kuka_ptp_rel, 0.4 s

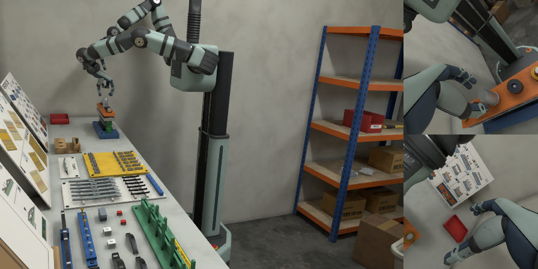R joints 165 18 13 122 18 -7 -13, 494 -199 297, 0 0 -100, 99 10 0, 81, tips 13 -11 103, 20 89 104, 5 90 105, -9 34 56. L joints 112 -14 32 53 -15 -88 -120, 464 -58 190, 0 -1 -100, 97 24 0, 39, tips 13 -13 104, 20 -65 105, 5 -65 105, -9 -34 55. Torso joints 802. Base. Camera 734 1626 470, -41 -87 -26, -91 41 8

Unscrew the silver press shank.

L: PTP_REL {A1 -0.23, A2 -0.02, A3 -0.39, A4 0.26, A5 -0.18, A6 0.48, A7 -0.14}
L: GRIP(39.8)
